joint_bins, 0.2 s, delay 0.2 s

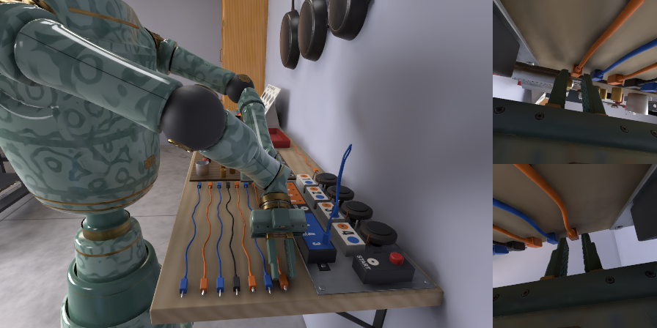R joints 77 7 -119 68 100 -125 15, 497 -209 843, 16 -77 -62, 98 21 -1, 21. L joints 77 10 -118 75 126 -137 47, 408 216 842, -17 76 -62, -98 -22 0, 21. Torso joints 371. Base. Camera 462 -630 1214, -9 93 -34, 99 11 3

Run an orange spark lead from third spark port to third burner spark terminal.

128 128 128 127 128 128 128 48 128 128 128 128 128 128 128 48 128 128 128 128
